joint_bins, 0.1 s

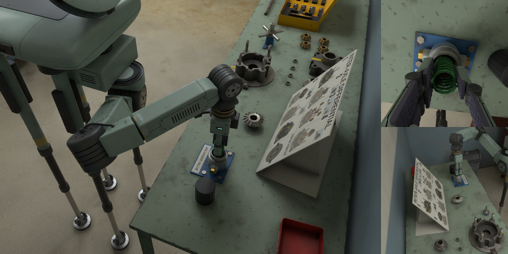R joints 76 109 -63 119 -60 102 -139, 583 -69 99, 0 0 -100, 16 -99 0, 30. Torso joints 549. Camera 747 -686 865, -26 63 -73, 92 39 0

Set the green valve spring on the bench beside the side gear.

126 134 135 118 135 135 126 43 127
